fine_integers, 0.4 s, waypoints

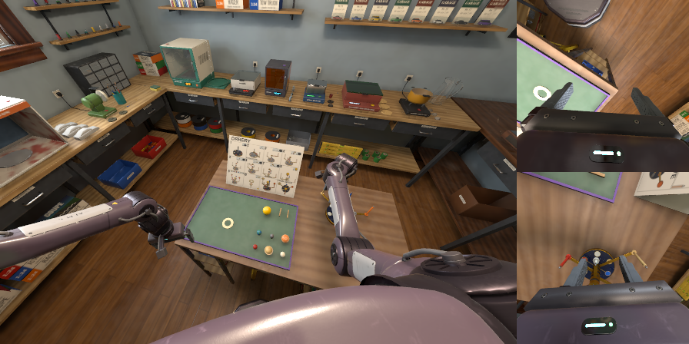R 495 -466 171, 0 0 -100, 99 -17 0, 60. L 458 234 139, 0 0 -100, 0 100 0, 110. Base. Camera 133 -21 854, 64 -17 -75, -26 -97 0
49477,-46640,17130,-23996,-20265,36,6004,45832,23352,13940,10,31416,1,11000,0,0,0

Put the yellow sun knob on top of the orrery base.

52389,-41887,16716,-17303,-26205,28,6004,45837,23363,13938,7,31421,7,11000,0,-1,5
